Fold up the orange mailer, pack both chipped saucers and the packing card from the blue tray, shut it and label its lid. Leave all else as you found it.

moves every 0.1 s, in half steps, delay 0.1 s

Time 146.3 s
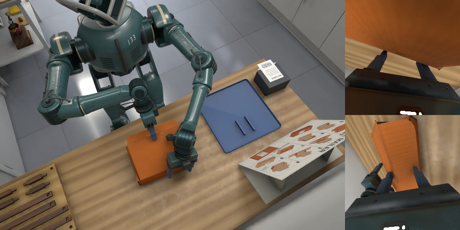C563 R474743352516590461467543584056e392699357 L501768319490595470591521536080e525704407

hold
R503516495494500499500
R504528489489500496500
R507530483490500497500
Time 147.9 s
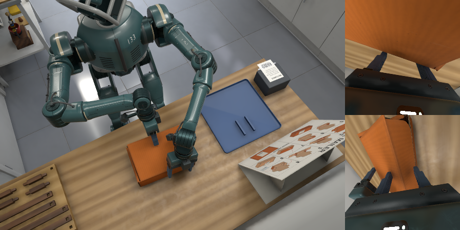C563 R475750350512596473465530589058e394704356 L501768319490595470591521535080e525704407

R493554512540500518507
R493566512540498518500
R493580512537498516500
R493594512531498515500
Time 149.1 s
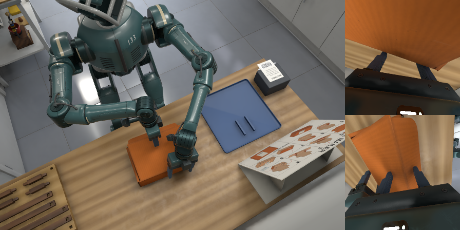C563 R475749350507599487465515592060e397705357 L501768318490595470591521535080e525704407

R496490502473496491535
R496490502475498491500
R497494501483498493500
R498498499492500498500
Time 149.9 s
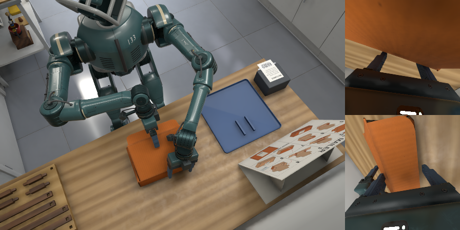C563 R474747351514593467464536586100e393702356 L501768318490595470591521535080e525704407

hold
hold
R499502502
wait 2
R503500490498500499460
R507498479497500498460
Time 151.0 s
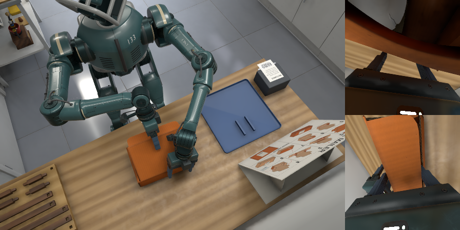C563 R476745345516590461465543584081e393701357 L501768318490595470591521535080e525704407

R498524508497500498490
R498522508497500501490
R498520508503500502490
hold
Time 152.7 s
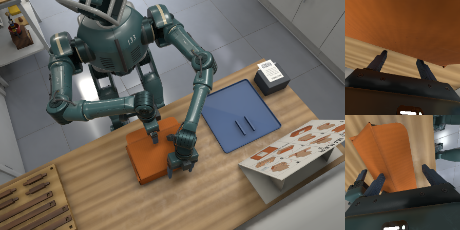C563 R472740355500600499461501592100e399701358 L501768318490595470591521535080e525704407

R502500497498500499460 L501500503500498500500
R502500492497498498460 L501500507500496500500
R504500489497498498460 L501500507500494500500
R504500489497498498500 L500500509501494498500
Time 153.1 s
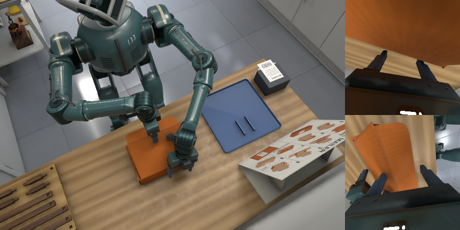C563 R473740354501600498460502592082e399701358 L501768319490595470591521537080e526703408

R503500490497498498500 L500500509501496498500
R502500492497498498500 L501500507500496500500
R503500495
R502502497497498501500
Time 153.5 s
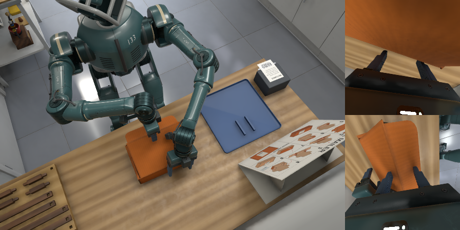C563 R473740352502600496459505591055e399700358 L501768321492595470589521540080e527702408

R502508497490500497500
R503514495482500492500
R503516490484500491500
R505516487490500494500
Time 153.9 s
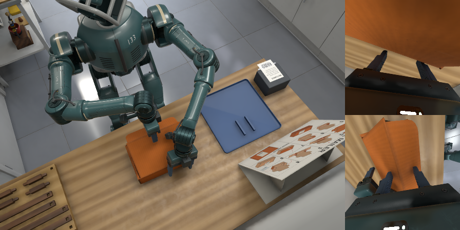C563 R474741351505599488459513590055e397700358 L501768321492595469589521540080e527702408

R506518485
R505518487
R505516487502500501500
R506514490505500503497
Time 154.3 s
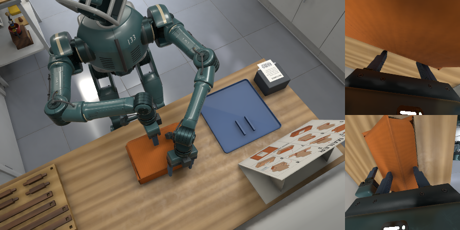C563 R475745348508598484460518590056e396702357 L501768321492595470589521540080e527702408

R504510493503500502509
R503508495502500501500
hold
hold
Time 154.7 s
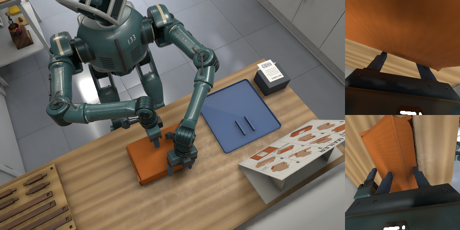C563 R476746347506599486459515590056e398703357 L501768321492595470589521540080e527702408

hold
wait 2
R500500500500500500497
R500500500500500500496
R501502498498500499509
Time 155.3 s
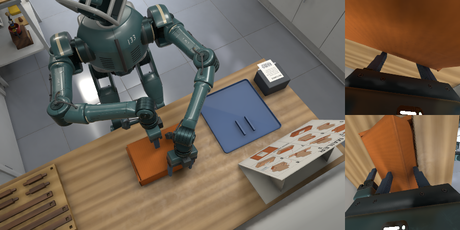C563 R476747347506599486460515590054e398703357 L501768321492595470589521540080e527702408

R500502500 L498500499
hold
hold
hold
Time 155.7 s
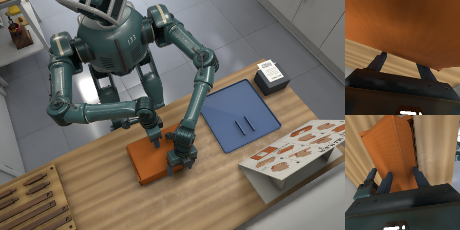C563 R476747347507599486460516590055e398703357 L501768321492595470589521540080e527702408

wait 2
R500512496495498497500
R500522496489496496500
R497530501482498492500 L500502500
R496532507476500489500
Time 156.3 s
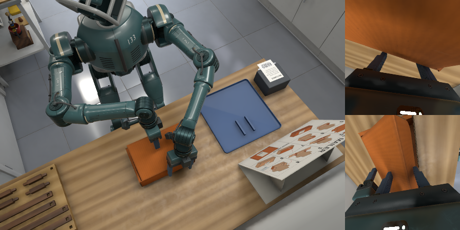C563 R476748346508598482459520589056e397704357 L501768321492595469589521540080e527702408

R493528512482500492500
R493522517
R491514520507498504500
R492508518518498508500
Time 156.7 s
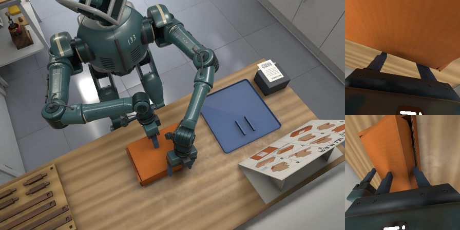C563 R474754349514594470460534585056e392706356 L501769321492595470589521540080e527702408

R493508517527500513500
R495510513531500515500
R497512510529500514500
R498516508524500511500
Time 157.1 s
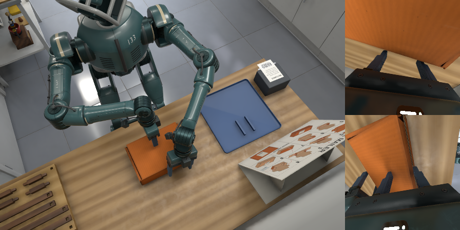C563 R473756352505599489458512590055e396708356 L501769321492595470589521540080e527702408

R497522505518500508500
R498524503513500505500
R499524502507500504500
R499524502
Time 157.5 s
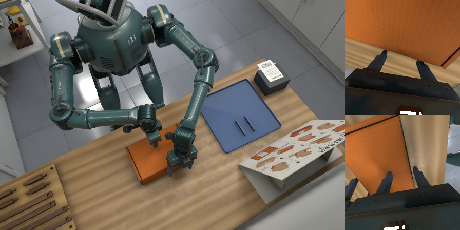C563 R473759353501600500457500590055e398710356 L501769321492595470589521540080e527702408

R500518500
hold
R499516502
hold
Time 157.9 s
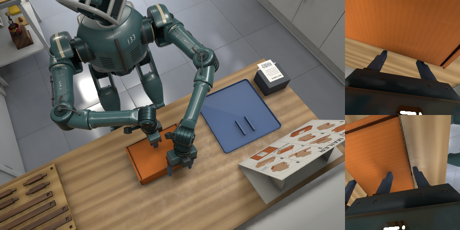C563 R473761353501600500458500591055e398711356 L501768321492595469589521540080e527702408

hold
R497492498503500502460 L511478493500500500460
R491468495503500502460 L522450490500500500460
R490446494502500501460 L529424498500500500460
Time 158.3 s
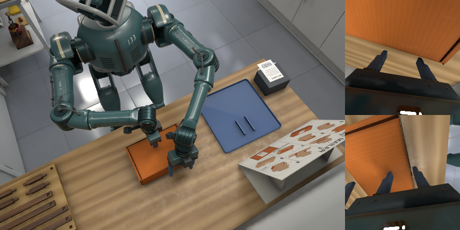C563 R472759352500600501457499591049e398711356 L503765320492595469589521540075e527702408

R491444495502500501460 L532412513500498500460
R495468497502500501465 L543428538497490498468
R498490499 L550452561493480496500
L557474578490472494500
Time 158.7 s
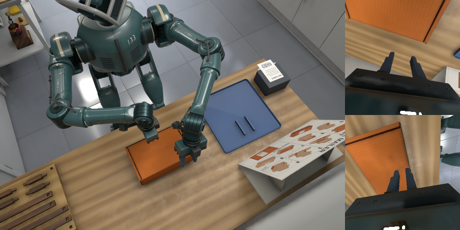C563 R470750352499600502457498590008e397706357 L513748328496594466586521547035e536691418

R504496493 L560488589485468494500
R518478457500498500500 L561496595482466495500e562468605
R533460422500496500500 L560498592483466497500
R536458417500496500500 L551498580485470498500
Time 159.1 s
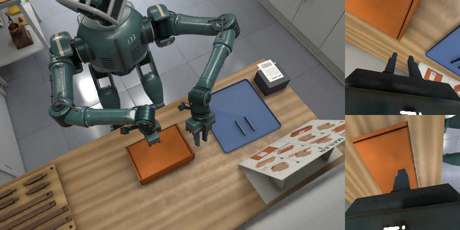C563 R473747345500600502456498590000e399705357 L524745345508589456575524562030e547685435

R532466428497496501500 L542498568488476498500
R527470437497496501500 L540498564488478498500
R516480461 L548498573484476500500e537542588
R505492487 L557496585479472500500e538562607
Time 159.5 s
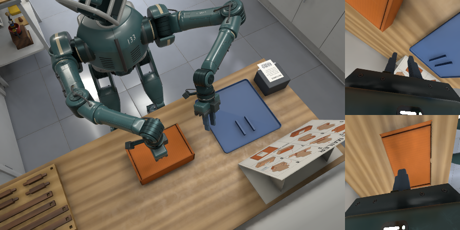C563 R479740330499600502454498589000e414700364 L534745361518583448562531572030e555686454

L559496591477470501500e532578622
L559496594476472502500
L562498593474478506500
L562498593473482507500
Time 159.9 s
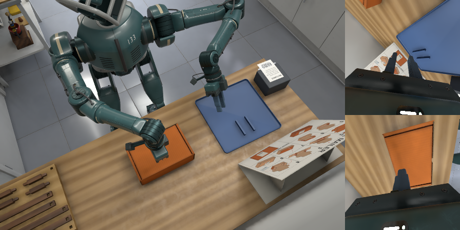C563 R480739330499600502454498589000e416700365 L547744382529573438545547576030e562703481

L560500592473484510500
L559502591475486511500
L560502592474490513500e410616610
L562502593472492514500e395610592
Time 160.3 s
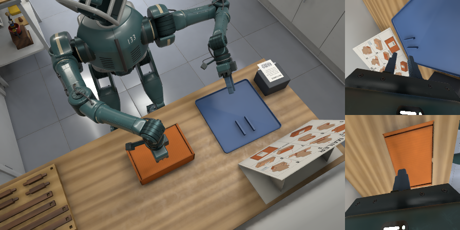C563 R480739330499600501454498589000e416700365 L561743402531561427533565569030e552729511

L560502592472494514500e394588573
L560502592473494515500e400568554
L560502592472494516500e414556534
L560502592472496516500e427550519
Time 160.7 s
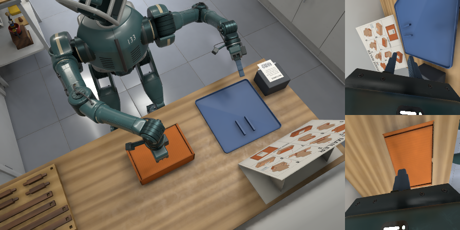C563 R480739330499600501454498589000e416700365 L574744423528548417521581554030e529749527

L560502592473496515500e445544503
L560502592473498515500e463538493
L560502592474498517500e480532486
L559502591474498517500e495522485
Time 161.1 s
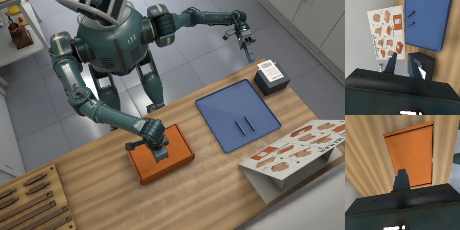C563 R480739330499600501454498589000e416700365 L589744447525531408507594534030e515761528

L556502587475500516500e506514485
L553500581476500514500e515506486
L535500552485500510500
L515500522494500506500
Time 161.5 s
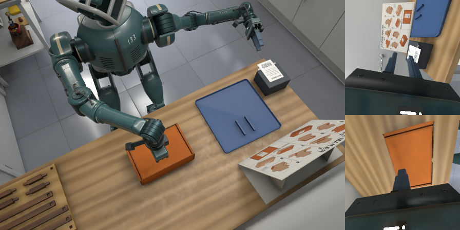C563 R480739330499600501454498589000e416700365 L599745463523518404498598518030e517763526

L506500506499498502500
hold
hold
hold
hold
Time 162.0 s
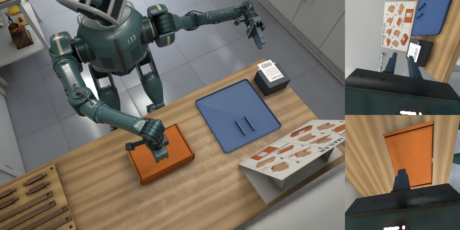C563 R480739330499600501454498589000e416700365 L600745464523517404496598517030e518762525

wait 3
R500498500 L505536491
L512572484
L515578478
L515564474e503508490
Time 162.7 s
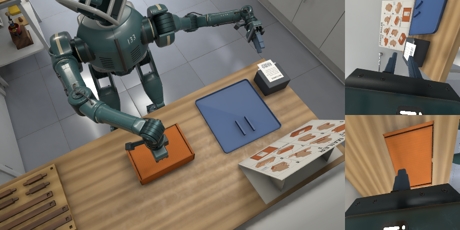C563 R480739330499600501454498589000e416700365 L601753462523518404496598517030e517764524

L517538466500500500500e513490501
L519514463e520480505
L515504465e521486500
L514500471
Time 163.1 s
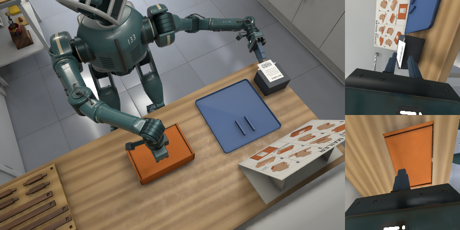C563 R480739330499600501454498589000e416700365 L606762454523517404496598517030e521763523

L509498484
hold
hold
L498500499500500500470
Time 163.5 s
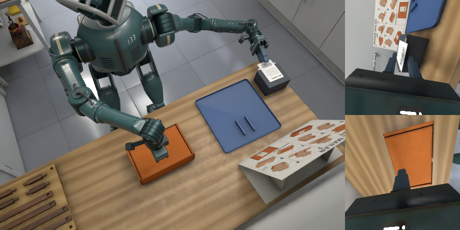C563 R480739330499600501454498589000e416700366 L607762451523517404496598517030e522763522

hold
hold
hold
hold
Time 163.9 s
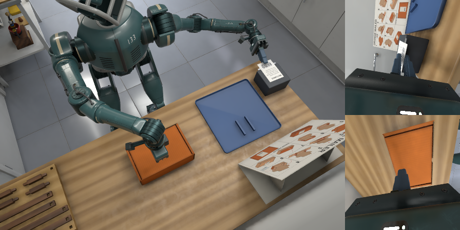C563 R480739330499600501454498589000e416700366 L607762451523517404496598517004e522763522

hold
L501504503
L496498511
L490492522
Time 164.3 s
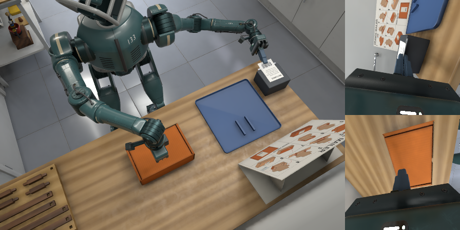C563 R480739330499600501454498589000e416700366 L607762451523517404495599516000e522763522

L488482525
R500500500 L492476518
L494474515
L494474515
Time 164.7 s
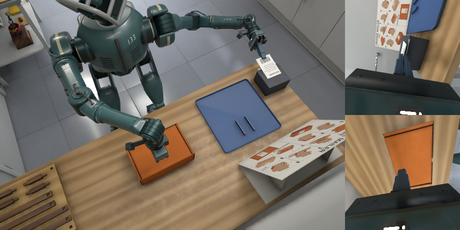C563 R480739330499600501454498589000e416700366 L605757456523517404496598517000e520761525

L495484509
hold
hold
L490462506e499494506
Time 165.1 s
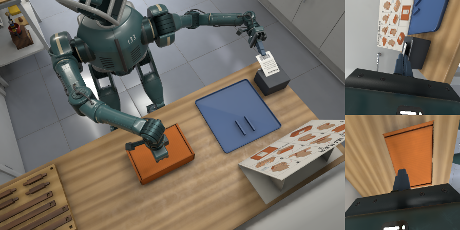C563 R480739330499600501454498589000e416700366 L604755458523517404496598517000e519760527

L478430506499500502500e494486515
L461446476497500501500
L449474441495498501500
L442492421492498502500e472504512
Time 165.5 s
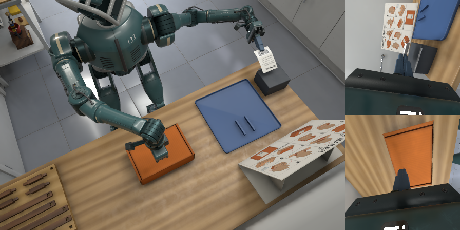C563 R480739330499600501454498589000e416700366 L598744454524516404496599516000e518758529

L437496413492498502500e478484522
L438500412493498501500e489462531
L436500411493498501500e505444532
L437502413492498502500e519446523
